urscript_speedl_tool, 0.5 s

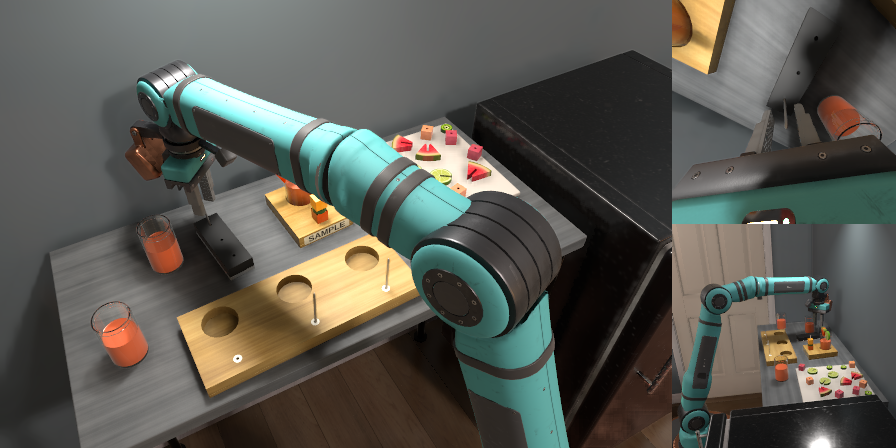R -273 658 738, 0 100 0, -28 0 -96, 30. Base. Camera 1625, -3 70 71, 100 5 0

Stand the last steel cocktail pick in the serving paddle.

speedl(in_tool([-0.001, 0.000, -0.015, 0.00, -0.01, 0.00]), a=5)
rq_move(255)
set_base([0.000, 0.000, 0.000])
